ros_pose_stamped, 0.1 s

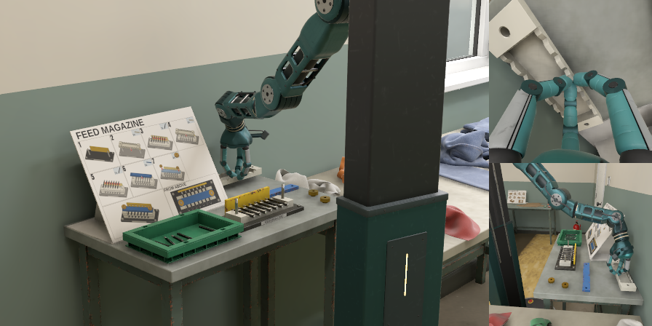R 616 -23 35, 0 0 -100, -69 72 0, 1, tips 0 -6 151, 11 7 151, -6 3 151. Base. Camera -1384 1126 707, 83 -49 -27, -51 -86 0
pose: {position: {x: 0.6163, y: -0.0226, z: 0.0346}, orientation: {x: 0.372, y: -0.928, z: 0.001, w: 0.000}}
gripper: {position: 0.0006}
thumb: {thumb_x: 0.0000, thumb_y: -0.0061, thumb_z: 0.1512}
index: {index_x: 0.0115, index_y: 0.0066, index_z: 0.1514}
middle: {middle_x: -0.0055, middle_y: 0.0032, middle_z: 0.1505}
base: {forward: 0.0000, left: 0.0000, turn_left: 0.000}

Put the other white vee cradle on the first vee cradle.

pose: {position: {x: 0.6027, y: -0.0262, z: 0.0555}, orientation: {x: 0.373, y: -0.928, z: 0.000, w: 0.000}}
gripper: {position: 0.0192}
thumb: {thumb_x: 0.0000, thumb_y: 0.0136, thumb_z: 0.1379}
index: {index_x: -0.0152, index_y: -0.0082, index_z: 0.1315}
middle: {middle_x: 0.0196, middle_y: -0.0112, middle_z: 0.1297}
